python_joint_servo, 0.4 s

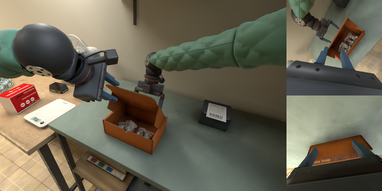R joints 72 6 -104 63 98 -79 55, 779 124 64, -34 -1 -94, 1 -100 0, 110. L joints 33 50 -63 137 10 -82 1, 596 149 237, 70 -9 -71, -69 -33 -64, 40. Torso joints 901. Base. Camera 307 -102 452, 76 39 -52, 47 -88 3
right.servo_j([1.263, 0.104, -1.815, 1.097, 1.708, -1.376, 0.965])
right.gripper.move(0.110)
left.servo_j([0.570, 0.874, -1.103, 2.400, 0.171, -1.432, 0.026])
left.gripper.move(0.040)
torso.move(0.901)
base.move(0.000, 0.000, 0.000)

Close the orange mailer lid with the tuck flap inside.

right.servo_j([1.264, 0.104, -1.815, 1.100, 1.707, -1.375, 0.967])
left.servo_j([0.730, 0.791, -1.171, 2.363, 0.336, -1.622, -0.225])
base.move(0.000, 0.000, -0.001)
